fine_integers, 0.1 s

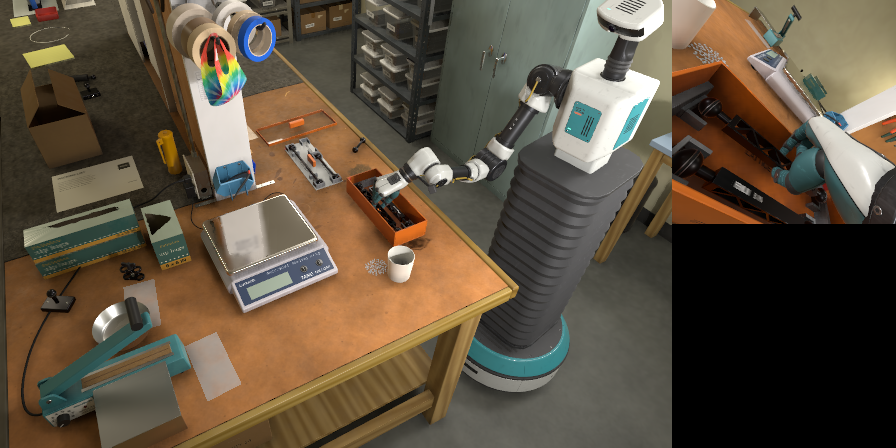R 575 -342 41, 21 -26 -94, 95 -16 26, 10, tips 15 29 124, 15 63 125, 7 45 63, -10 42 56, -22 42 51. Base. Camera 1432 537 1120, -44 -57 -69, -79 61 0
57503,-34181,4075,21646,17692,-26,984,1486,2884,12428,1523,6251,12534,674,4484,6262,-1010,4199,5633,-2185,4185,5091,0,0,0

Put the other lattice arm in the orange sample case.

57552,-34108,2820,21651,17683,18,0,1563,3978,12148,1611,5323,12268,672,4486,6255,-1044,4139,5684,-2118,4121,5088,-14,-26,-1
